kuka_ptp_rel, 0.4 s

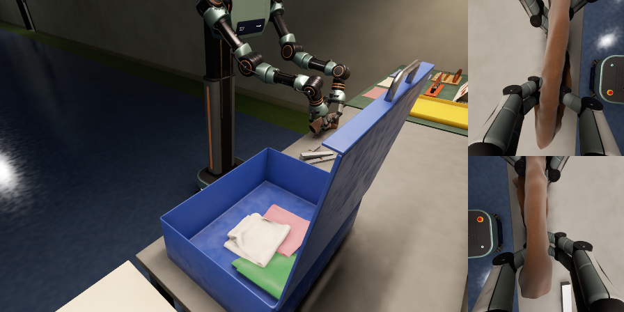R joints 36 -9 50 14 -76 2, 629 -58 872, 14 38 -91, 99 -2 14, 0, tips 0 -9 143, 12 2 144, -12 2 144. L joints 36 -10 50 14 -76 3, 628 47 873, 15 -39 -91, -99 -2 -15, 0, tips 0 12 143, 12 0 145, -12 1 144. Torso joints 823. Base. Camera 1109 -1222 1458, -56 63 -54, 74 67 0

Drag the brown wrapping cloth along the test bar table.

R: PTP_REL {A1 4.00, A2 0.72, A3 -9.63, A4 2.00, A5 7.87, A6 -2.83}
L: PTP_REL {A1 3.87, A2 0.51, A3 -9.40, A4 1.20, A5 8.07, A6 -2.64}
